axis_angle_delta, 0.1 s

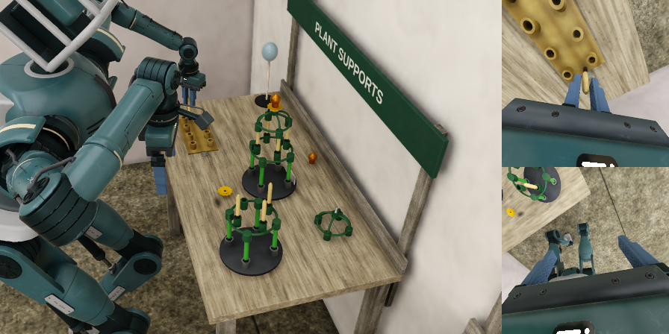R 300 -198 1061, 0 0 -100, 0 -100 0, 110. L 253 595 718, -1 0 -100, -89 46 1, 17. Base. Camera 454 -1026 1740, 1 78 -63, 100 1 4

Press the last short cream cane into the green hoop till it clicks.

left position: 0.0 0.0 -0.6; rotation: 0.23 -0.90 0.36 0.2
base: 0.0 0.0 0.0
